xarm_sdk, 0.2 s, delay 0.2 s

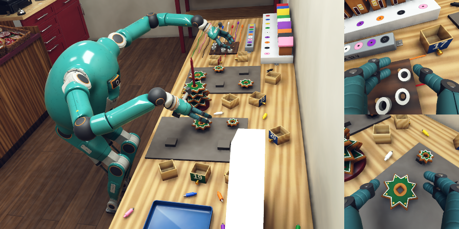R 659 -281 74, 56 48 -67, 71 -69 11, 79, tips 0 -49 145, 12 47 146, -12 48 146. L 705 477 60, 77 0 -64, -18 -96 -21, 39, tips 0 29 145, 12 -27 146, -12 -28 146. Base. Camera 920 -1399 866, -27 79 -56, 96 23 -14
right.set_servo_cartesian([659.4, -280.9, 73.7, 171.0, -46.9, 52.3])
right.set_gripper_position(535)
right.move_thumb(0.0, -49.0, 145.3)
right.move_index(11.5, 47.4, 146.4)
right.move_middle(-11.5, 47.6, 146.5)
left.set_servo_cartesian([704.9, 477.3, 60.4, -161.5, -47.5, -24.5])
left.set_gripper_position(266)
left.move_thumb(0.0, 29.1, 145.0)
left.move_index(11.5, -27.4, 146.4)
left.move_middle(-11.5, -27.5, 146.4)
base.move(0.0, 0.0, 0.0)

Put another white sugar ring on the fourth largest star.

right.set_servo_cartesian([659.4, -281.1, 73.4, 171.0, -46.9, 52.3])
right.move_thumb(0.0, -49.2, 145.3)
right.move_index(11.5, 47.9, 146.3)
right.move_middle(-11.5, 47.9, 147.2)
left.set_servo_cartesian([705.0, 476.6, 37.2, -160.9, -47.2, -25.4])
left.set_gripper_position(270)
left.move_thumb(0.0, 29.7, 144.9)
left.move_index(11.5, -27.7, 146.4)
left.move_middle(-11.5, -27.9, 146.4)
base.move(-0.1, -0.2, 0.0)
